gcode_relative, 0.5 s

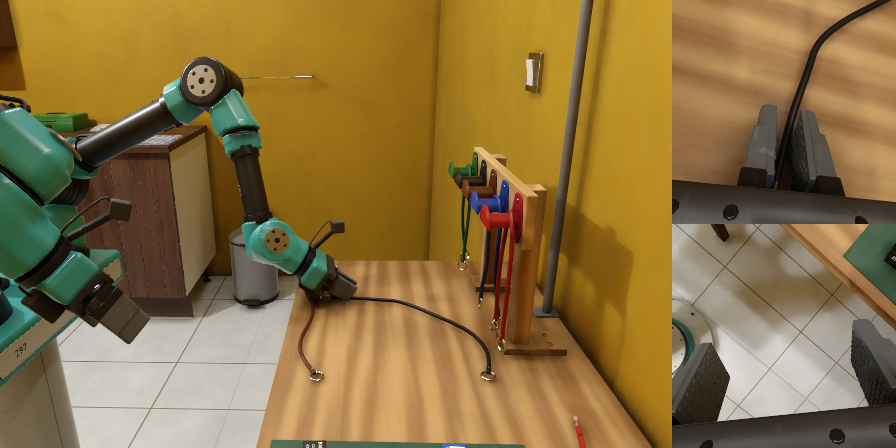R 483 -393 194, 45 34 -83, 77 -61 17, 94. L 745 49 23, 80 11 -59, 14 -99 -1, 14. Camera 816 -945 514, -9 94 -33, 100 9 -1

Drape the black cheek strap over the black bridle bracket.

T2 G91 G1 X27.1 Y-4.5 Z28.8 A0.0 B0.0 C-3.4 S14.4
